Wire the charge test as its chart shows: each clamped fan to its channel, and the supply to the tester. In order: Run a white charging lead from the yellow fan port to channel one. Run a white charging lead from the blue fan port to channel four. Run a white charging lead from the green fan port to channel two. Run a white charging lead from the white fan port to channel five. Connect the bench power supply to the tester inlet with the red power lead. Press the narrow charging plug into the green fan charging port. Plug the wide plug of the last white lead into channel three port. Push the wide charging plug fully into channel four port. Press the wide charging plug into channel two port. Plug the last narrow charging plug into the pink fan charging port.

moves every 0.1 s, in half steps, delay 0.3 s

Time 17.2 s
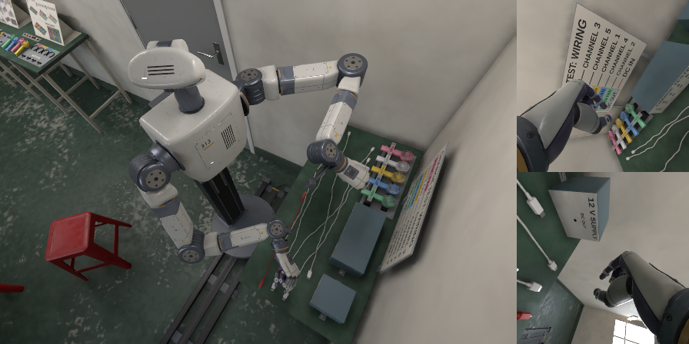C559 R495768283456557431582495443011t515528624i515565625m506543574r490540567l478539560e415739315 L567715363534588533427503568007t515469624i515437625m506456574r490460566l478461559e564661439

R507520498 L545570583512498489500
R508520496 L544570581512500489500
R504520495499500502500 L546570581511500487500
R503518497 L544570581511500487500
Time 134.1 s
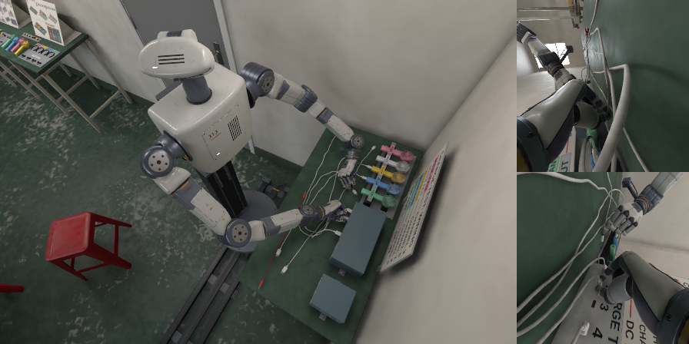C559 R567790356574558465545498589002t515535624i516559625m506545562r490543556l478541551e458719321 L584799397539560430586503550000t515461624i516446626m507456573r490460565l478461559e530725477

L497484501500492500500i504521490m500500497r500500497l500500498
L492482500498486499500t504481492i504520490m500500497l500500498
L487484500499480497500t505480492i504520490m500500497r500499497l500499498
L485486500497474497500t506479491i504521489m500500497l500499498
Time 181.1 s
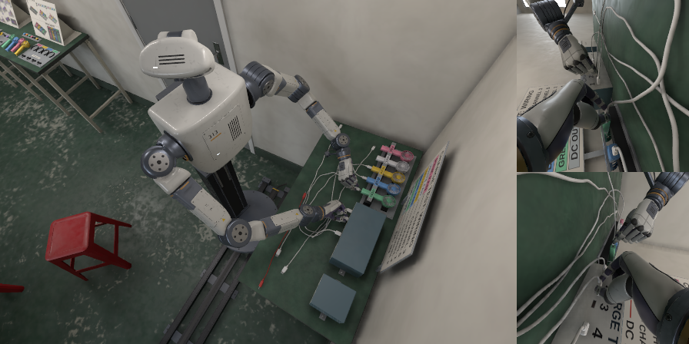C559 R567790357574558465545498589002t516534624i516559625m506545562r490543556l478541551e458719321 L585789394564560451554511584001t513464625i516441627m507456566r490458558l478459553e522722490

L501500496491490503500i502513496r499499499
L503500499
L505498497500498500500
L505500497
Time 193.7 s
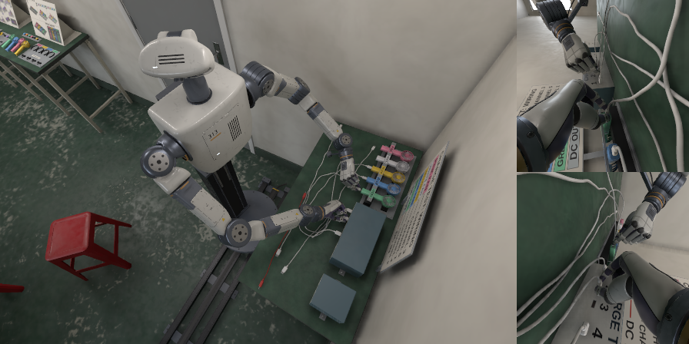C559 R567790357574558464545498589002t516535624i516559625m506545562r490543556l478541551e458719321 L586789393561560448555515582001t513464625i517442627m506455563r490457556l478459551e523723488

L502500494501504498500t503482494i501516494
L504500495501508498500t504482494
L504500495503510499500
L504498495503508499500
L504498495503506499500
Lt501482494
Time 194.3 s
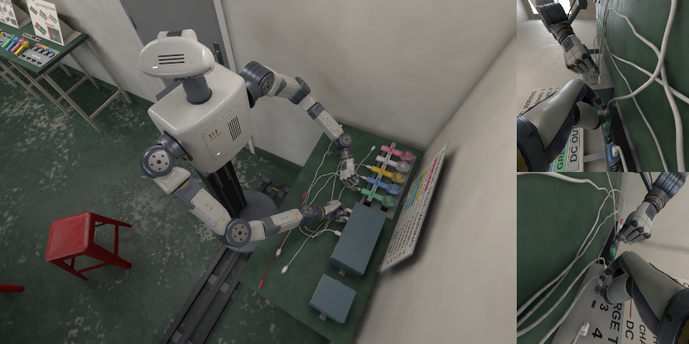C559 R567790357574558464545498589002t516535624i516559625m506545562r490543556l478541551e458719321 L586789393559560446559514580001t515464625i516442627m506455563r490457556l478459551e524722488

hold
hold
Lt499482494
hold
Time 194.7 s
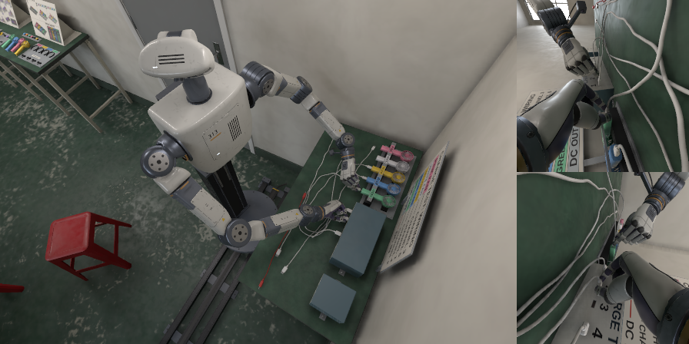C559 R567790357574558464545498589002t516534624i516559625m506545562r490543556l478541551e458719321 L586789393558560446561512579001t515464626i516442627m506455563r490457556l478459551e525722488

hold
hold
L504500495498498499500t501475490i505523490
L504500493498494499500t501470487i505528487
L504502493500492500500i506529487
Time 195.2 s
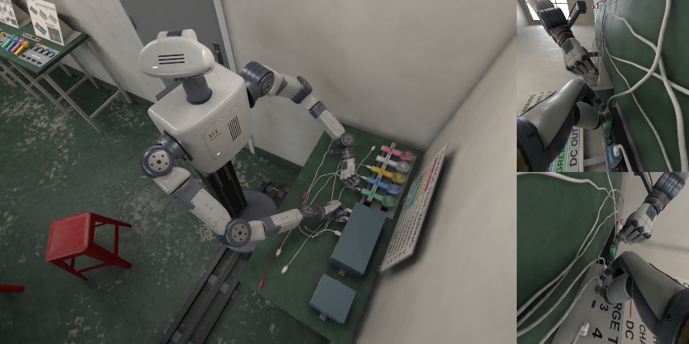C559 R567790357574558464545498589002t516534624i516559625m506545562r490543556l478541551e458719321 L586789393558560446561512579001t514464625i516442627m506455563r490457556l478459551e525722488

L504500493500494500500
L505500491500494500500
L505500491498494499500
hold
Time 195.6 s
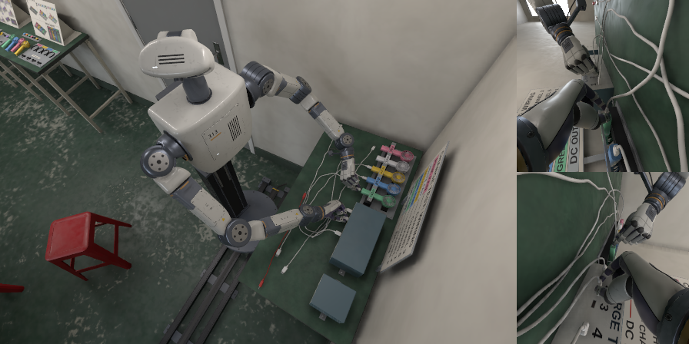C559 R567790357574558464545498589002t516535624i516559625m506545562r490543556l478541551e458719321 L586789393560560447558512581000t514464625i516442626m506455563r490457556l478459551e524722488

hold
hold
hold
hold
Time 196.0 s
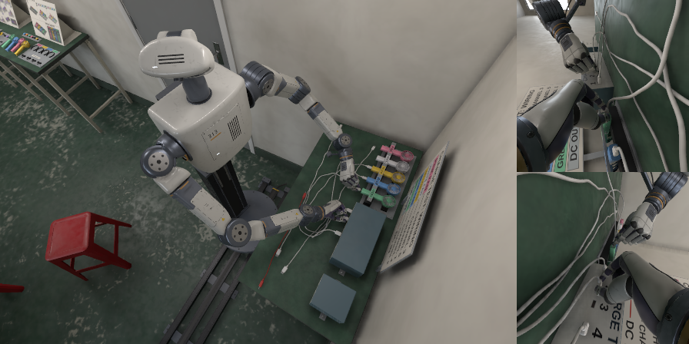C559 R567790357574558464545498589002t516534624i516559625m506545562r490543556l478541551e458719321 L586789393562560449555513582000t513464625i516442627m506455563r490457556l478459551e523722488

L509500492497498501500t504462481i508537479
L509500492495496503500t504460479i508539477
L509500492492494504500
L509502492492494504500
L509502490492496504500
L509500490492496504500t512460479i507537478
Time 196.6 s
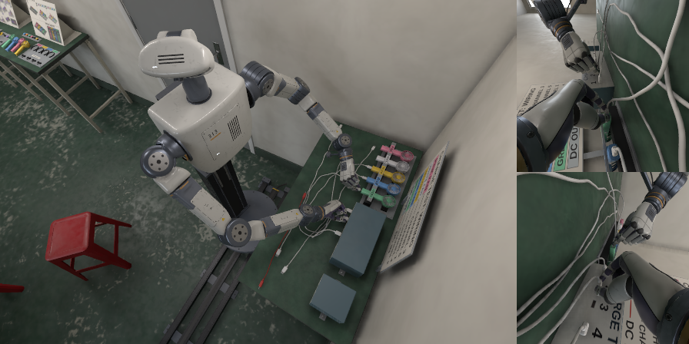C559 R567790357574558464545498589002t516534624i516559625m506545562r490543556l478541551e458719321 L586789393562560449553516583000t511463625i517443626m506455563r490457556l478459551e522723488

L509500492t514467482i506529481
Lt510484491i502509494
hold
hold
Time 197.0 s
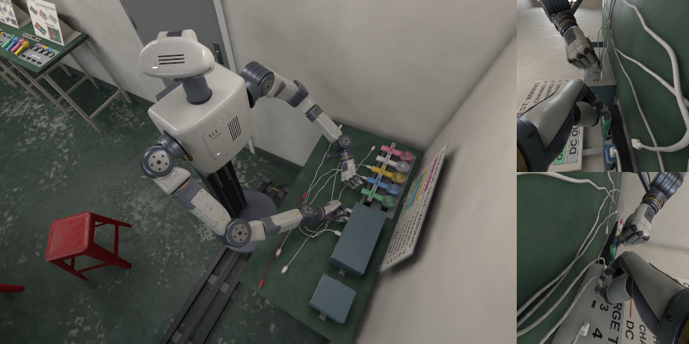C559 R567790357574558465545498589002t515534624i516559625m506545562r490543556l478541551e458719321 L588789391562559448550521584000t509442616i520468615m506454562r490457556l478459551e521725486

hold
L500500500
Lt505518508i497482510m500503512r500503510l501502508
Lt504519508i497481510
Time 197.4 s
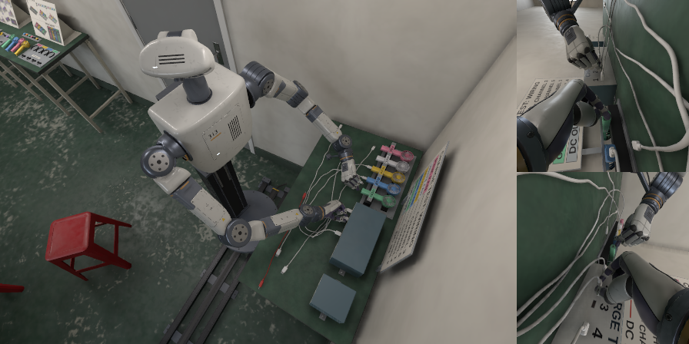C559 R567790357574558465545498589002t515535624i516559625m506545562r490543556l478541551e458719321 L588789391562559448550521584000t510442616i520468615m506453563r490457556l478459551e521726486

hold
L492500504t501522504i498475505r500500502
L482498509i497474505
L471496518501494498500t504518504i498478504e469500524
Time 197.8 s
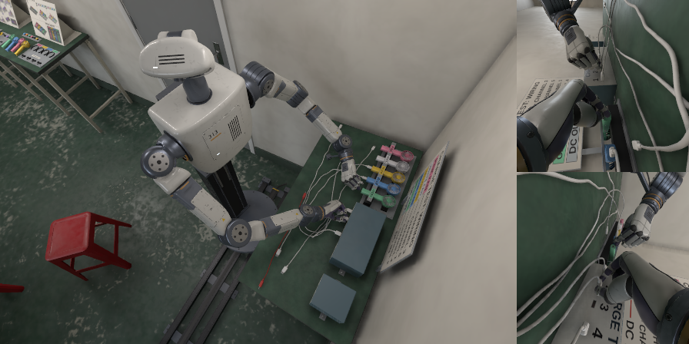C559 R567790357574558465545498589002t515534624i516559625m507545562r490543556l478541551e458719321 L588789391562559448550521584000t509449620i519461621m506456573r490460565l479461558e521726486

L468496523504486495500t504507501e454502532
L469500526506478494500e448502532
L478502523507470490500t503501500e452502525
L486504519509468490500e457504518
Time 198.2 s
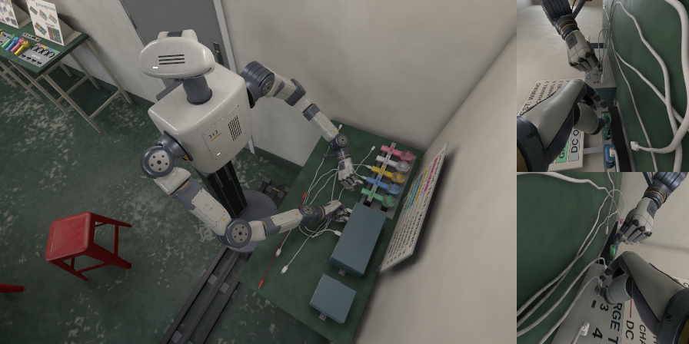C559 R567790357574558465545498589002t515535624i516559625m506545562r490543556l478541551e458719321 L583789395565559452547519586009t512470624i517435626m506456574r490460566l479461559e515725491

L491504516509470490500i499500500e465504510
L494504513509474490500
L495506511508478494500t500499500
L495504509506482495500i499500500
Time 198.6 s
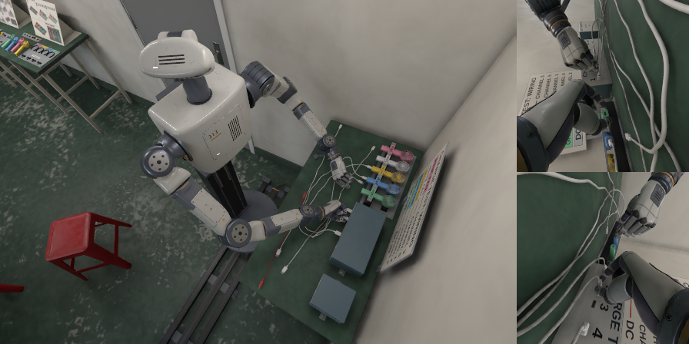C559 R567790357574558465545498589002t515535624i516559625m506545562r490543556l478541551e458719321 L580789400577556470529511595011t514471624i516435626m506456574r490460566l479461559e507726494

Rt503536481i507465480 L496502505503488497500
L497500503503492497500
hold
hold
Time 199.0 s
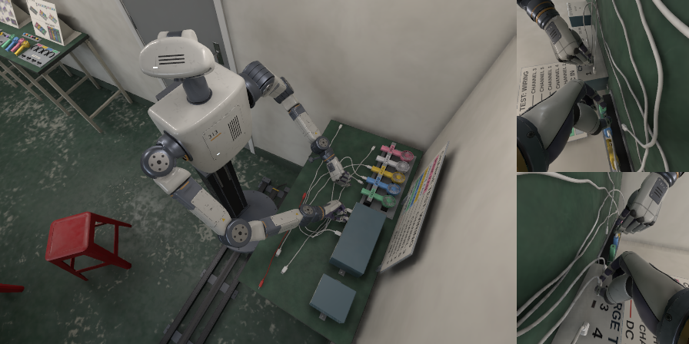C559 R567790357574558465545498589002t515535624i516559625m506545562r490543556l478541551e458719321 L579790402582555483517506598010t515471624i515435626m506456574r490460566l479461559e504727495

hold
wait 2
L510510501t501503501i500497500
L520520502
L530528503
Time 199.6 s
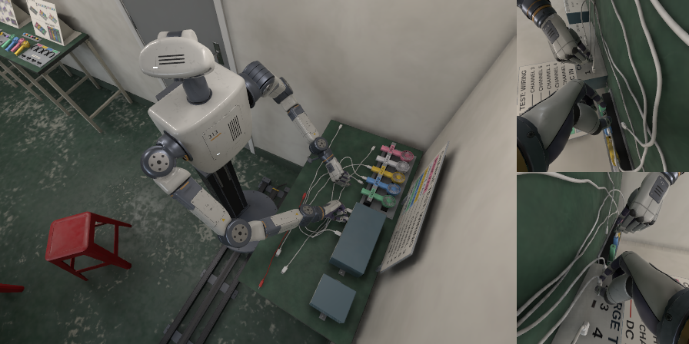C559 R567790356574558465545498589002t515535624i516559625m506545562r490543556l478541551e458719321 L579790402583554484515505599010t515471624i515435626m506456574r490460566l479461559e504727495

L536528505t500501500
L541522509499502502500
L544516514499504502500
L541510515500506500500
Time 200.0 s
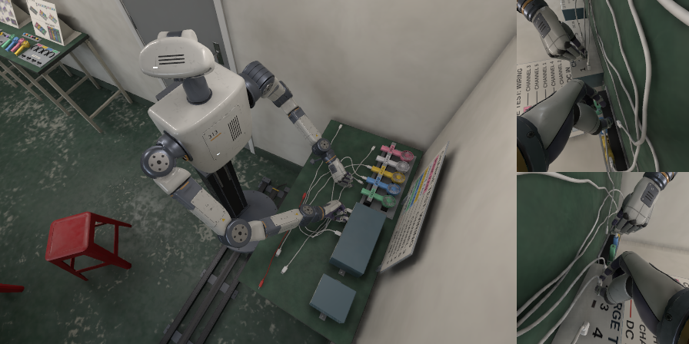C559 R567790356574558465545498589002t515535624i516559625m506545562r490543556l478541551e458719321 L584794403583554484515505599014t515473625i515432626m506456575r490460566l479461559e503729492

L535512515500508500500
L520514510
L507516504
L500512500
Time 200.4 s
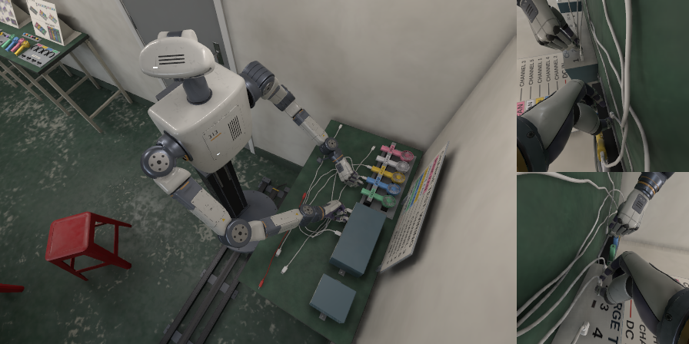C559 R567790356574558465545498589002t515535624i516559625m506545562r490543556l478541551e458719321 L592797405582554481518506598014t515474625i515432626m506456575r490460566l479461559e506731487

hold
hold
hold
Lt502494500i500506500
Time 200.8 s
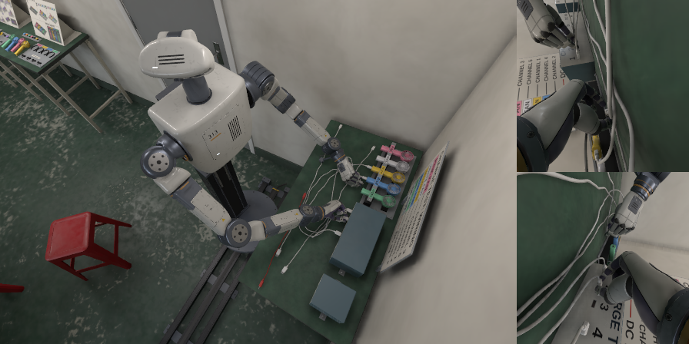C559 R567790356574558465545498589002t515535624i516559625m506545562r490543556l478541551e458719321 L594799406582554480520506598014t514474625i515432626m506456575r490460566l479461559e506733485

Lt501494500
Lt501494500i500506500
Lt502493500i501507500
Lt502494500i501507500
Rt505536482 Lt502493499i501508499
Li501506498
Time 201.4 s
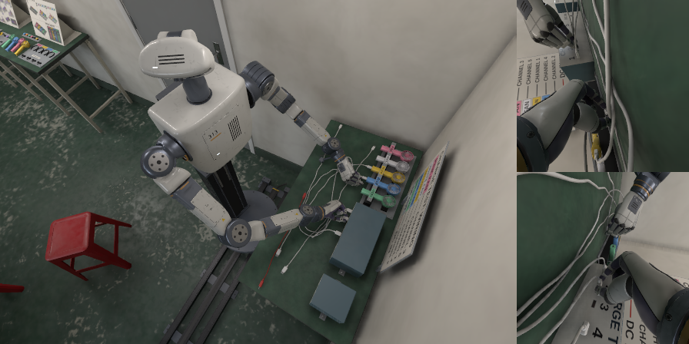C559 R567790356574558465545498589002t515535624i516559625m506545562r490543556l478541551e458719321 L594799406582554480520505598007t513469625i516438626m506456574r490460566l479461559e506733485

Lt502490497i501511496m500500498r500499498l500500499
Lt502485495i502515494m500500497r500500497l500500497
Lt503484494i503516494m500500497r500500497
Lt502489496i502511496m500500497r500500497l501500497
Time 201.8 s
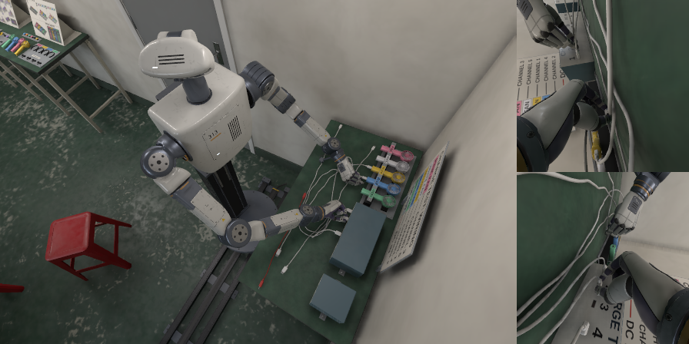C559 R567790356574558465545498589002t515535624i516559625m506545562r490543556l478541551e458719321 L594799406582554480520506598002t514467625i516441627m506456574r490460566l479461559e506733485

Lt502493498i501508497m500500497r500500497
Lt501492498i501509497m500500497r500500497l500499498
Lt501493498i501508497m500500497r500500497l500500498
Lm500500497r500499498l500499498
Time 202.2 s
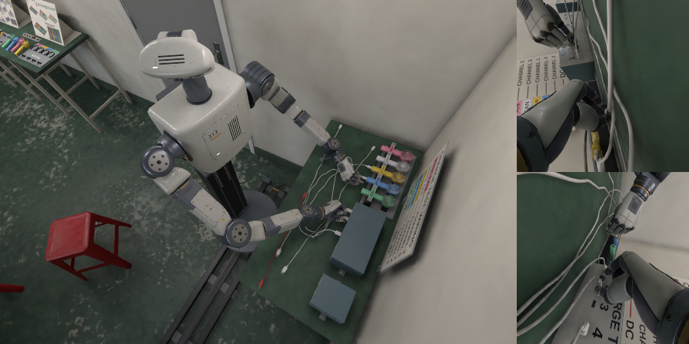C559 R567790356574558465545498589002t515535624i516559625m506545562r490543556l478541551e458719321 L594799406582554480520506598001t514465624i516442626m506456571r490460562l479461556e506733485

Lm500500497
L498498499502502501500l500499499
L490494497502504501500r499499499
L485492493501510503500
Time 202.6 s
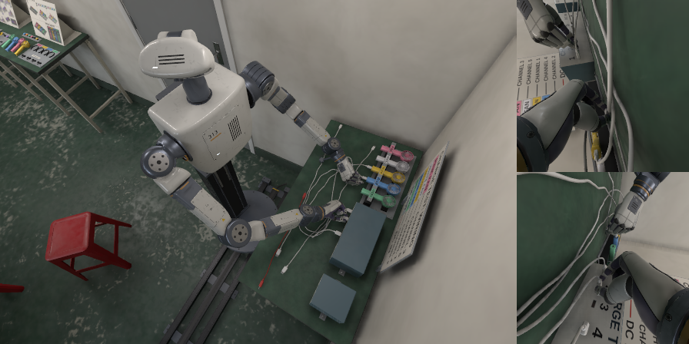C559 R567790356574558465545498589002t515535624i516559625m506545562r490543556l478541551e458719321 L594799406582554480520506598002t514466624i516442626m506456568r490460559l479460554e506733485

L480492490501514504500
L482494490501518504500
L480496490501520504500
L484496491501520504500
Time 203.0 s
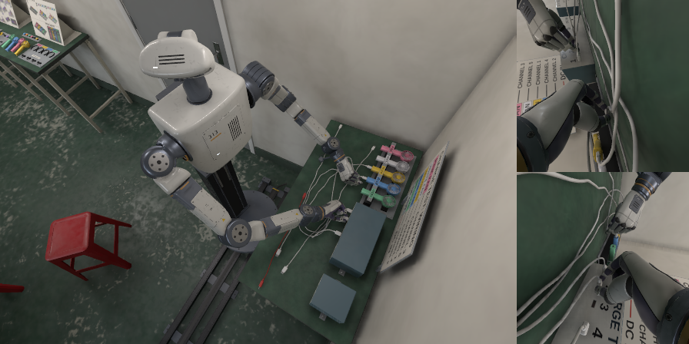C559 R567790356574558465545498589002t515535624i516559625m506545562r490543556l478541551e458719321 L592799405580555478523505597002t514466624i516442626m506456566r490459558l479459553e507731487

L485498489503520505500
L488498490503520505500
L488500490503520505500
L490500491503520505500
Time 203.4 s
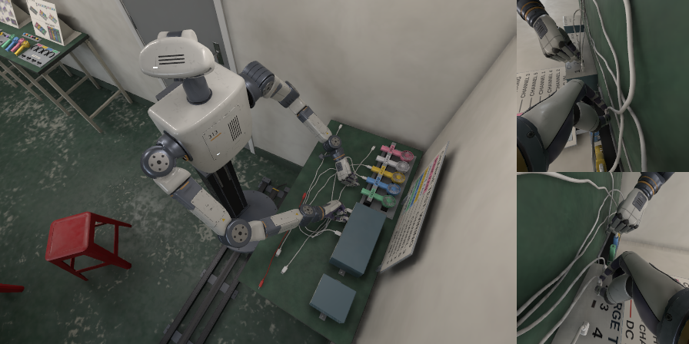C559 R567790356574558465545498589002t515535624i516559625m506545562r490543556l478541551e458719321 L588798403575558468535505593002t514466624i516442626m506456566r490459558l478459553e512728489

L492500491503520505500
L494500492501520504500
L493498489501520504500
L493500489503522503500
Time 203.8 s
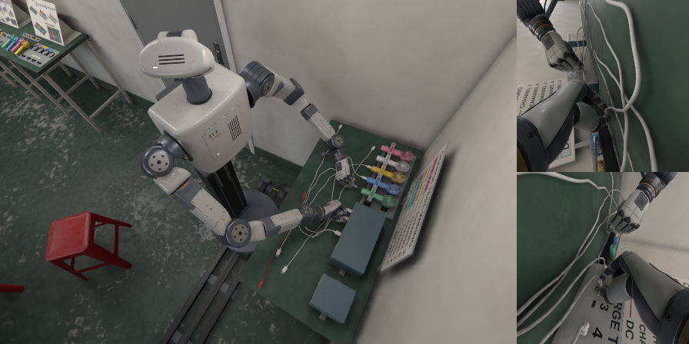C559 R567790356574558465545498589002t515535624i516559625m506545562r490543556l478541551e458719321 L585798401568561459548505588002t514466624i516442626m506456566r490459558l478459553e517725490

L495500490503520503500
L494502492503520503500
L494502492503518503500
L496504492503514503500
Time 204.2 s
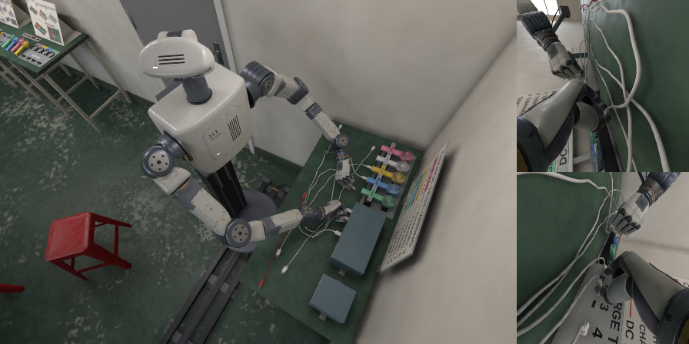C559 R567790356574558464545498589002t515535624i516559625m506545562r490543556l478541551e458719321 L583798398560563451560505580002t514466624i516442626m506456566r490459558l478459553e522723489

L497508495501510503500
L497508497
hold
hold
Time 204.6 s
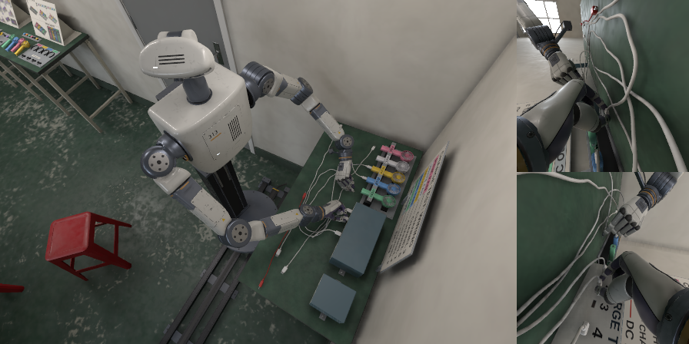C559 R567790356574558465545498589002t515535624i516559625m506545562r490543556l478541551e458719321 L582798396553565446569505572002t514466624i516442626m506456566r490459558l478459553e526722486

hold
Lt501496499i501504499
Lt501500500i500499500
Lt500502500i500498500
Lt500504500i499496500
Lt500508500i499492500m500500502r500500502l500500502
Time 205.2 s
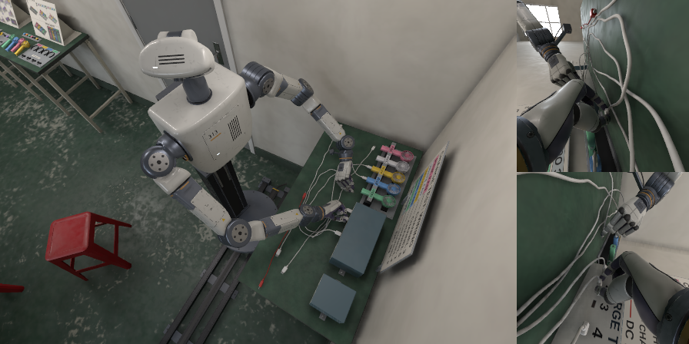C559 R567790356574558465545498589002t515535624i516559625m506545562r490543556l478541551e458719321 L582799396551565444571505571002t514466624i516442626m506456566r490459558l478459553e526723485

Lt501508500i499491500m500502504r500500503
Rt506536482 Lt502507500i499494500m500501504r500500504l501503503
Lt503505500i500499500m500501504r500500504l501502503
Lm500501503l500501504
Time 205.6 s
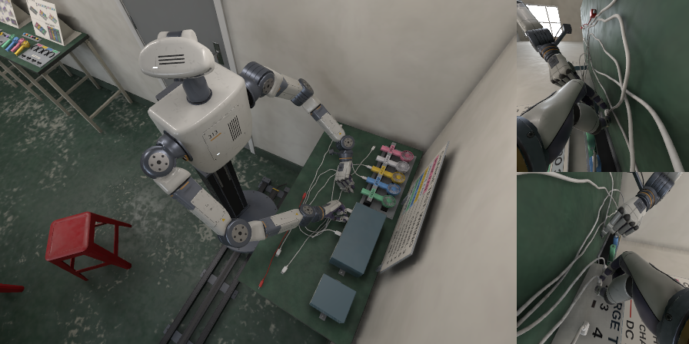C559 R567790356574558465545498589002t515535624i516559625m506545562r490543556l478541551e458719321 L581799396551566444571505571010t513471624i515436626m506456567r490459559l478459554e526723485

Lt503503501m500500502r500500502
Lt504502501m500500502r500500502l500500502
hold
L502494501501500503500m500499502
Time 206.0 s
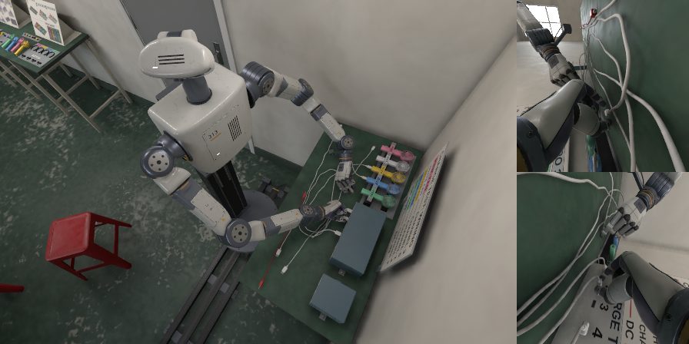C559 R567790356574558465545498589002t516535624i516559625m506545562r490543556l478541551e458719321 L581799396551565444571505571014t514475624i515433626m506458572r490459564l478461559e526723485

L500482500505500506500r500501501
L500470500508502509500
L500464500513502512500t499498500
L501464498518502516500t498497500
L501468498523504520500
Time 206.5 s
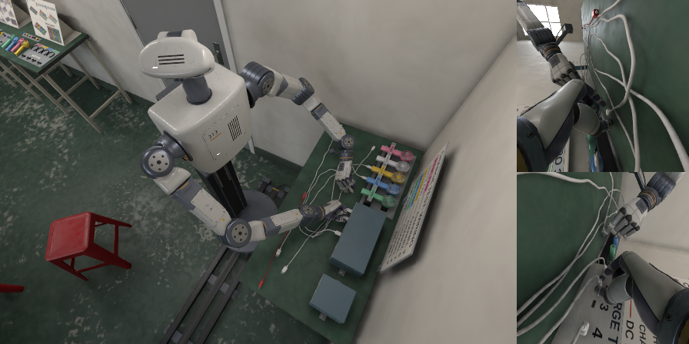C559 R567790356574558465545498589002t516535624i516559625m506545562r490543556l478541551e458719321 L582798396550567445571505571016t517476625i515433626m506457574r490459565l478461559e528721486

L501470498526504523500e547458490
L503472499528504524500
L503474499528504524500
L503476497528504524500
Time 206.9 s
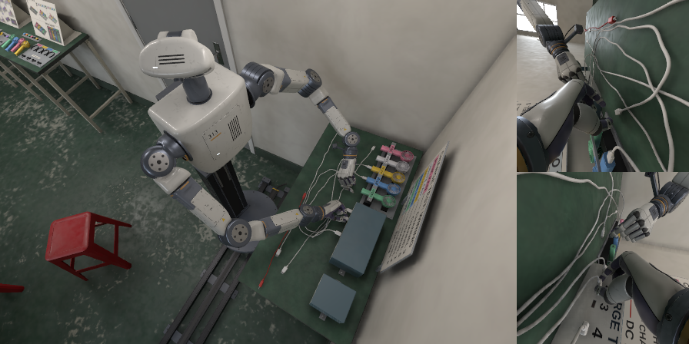C559 R567790356574558464545498589002t516535624i516559625m506545562r490543556l478541551e458719321 L581791396542578453571504570014t516474625i515433626m506457574r490460566l478461559e537712488

L503478497528504524500
L503480497528504524500
L501480496526504523500
L503482497525504520500
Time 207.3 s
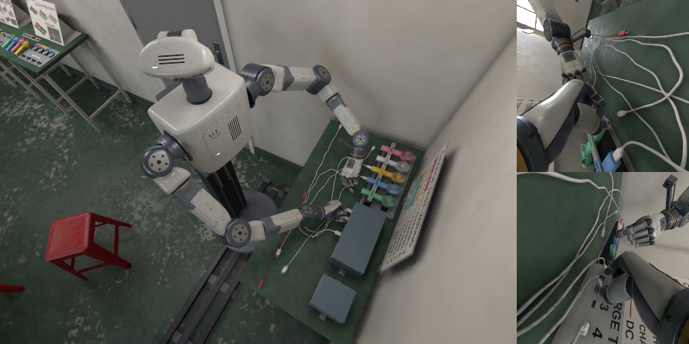C559 R567790356574558464545498589002t516535624i516559625m506545562r490543556l478541551e458719321 L581786396527591468573502568013t515474625i515433626m506457574r490460566l478461559e545706484

L501486496521502515500
L501490498517502512500
L500492500513502511500
L501492496508502507500
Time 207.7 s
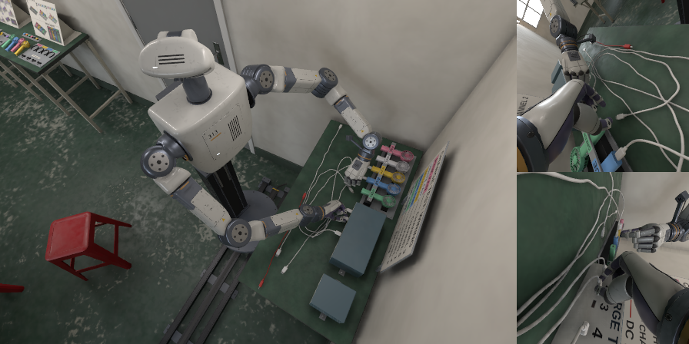C559 R567790356574558464545498589002t516535624i516559625m506545562r490543556l478541551e458719321 L581782397510599487575501566013t515474625i515433626m506457574r490460566l478461559e551704474

L501496498505500504500
hold
hold
hold
